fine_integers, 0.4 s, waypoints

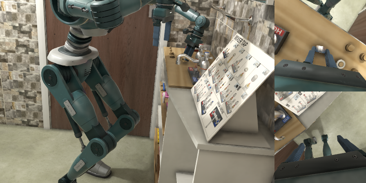R 397 -125 968, 0 0 -100, 0 -100 0, 110. L 385 363 781, -25 -22 -94, -65 76 0, 32. Base. Camera 751 -1166 1204, -36 85 -38, 91 41 7
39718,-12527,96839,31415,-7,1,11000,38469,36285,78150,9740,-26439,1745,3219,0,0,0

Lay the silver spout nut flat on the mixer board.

39735,-12525,96832,31415,-7,2,11000,38251,36211,78798,10739,-29205,280,2075,-7,3,3
